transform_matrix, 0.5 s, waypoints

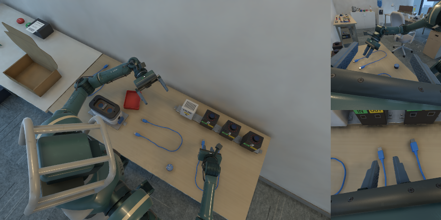R 534 -268 883, 58 33 -74, 49 -87 0, 30. L 470 81 1115, -22 -97 -7, -95 23 -20, 110. Base. Camera 140 -248 1889, 35 28 -89, 69 -72 5
right matrix: 0.647 0.492 0.583 0.534 0.369 -0.871 0.326 -0.268 0.668 0.004 -0.744 0.883; gripper: 0.030
left matrix: -0.213 -0.952 -0.221 0.470 -0.021 0.231 -0.973 0.081 0.977 -0.203 -0.070 1.115; gripper: 0.110
base: 0.000 0.000 0.000

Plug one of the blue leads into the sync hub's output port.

right matrix: 0.647 0.492 0.583 0.531 0.368 -0.871 0.326 -0.251 0.668 0.004 -0.744 0.860
